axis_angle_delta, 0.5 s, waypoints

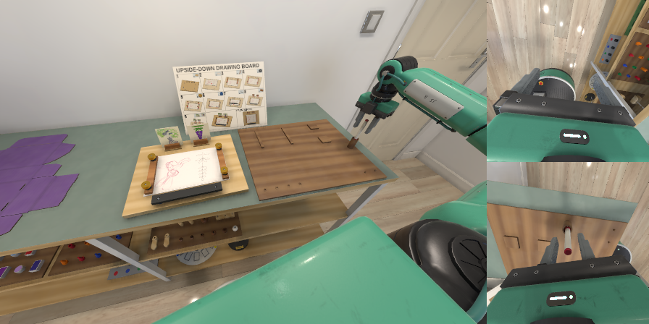R 447 -689 117, 1 -5 -100, -99 -11 -1, 40. L 200 602 45, 0 -1 -100, 98 -19 0, 110. Base. Head -23 46. Camera 126 -32 486, 64 -27 -72, -39 -92 0

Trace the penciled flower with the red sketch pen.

right position: 0.0 -0.2 -3.3; rotation: 0.67 -0.74 -0.03 0.1
left position: 0.0 0.0 0.0
base: 0.0 0.0 0.0
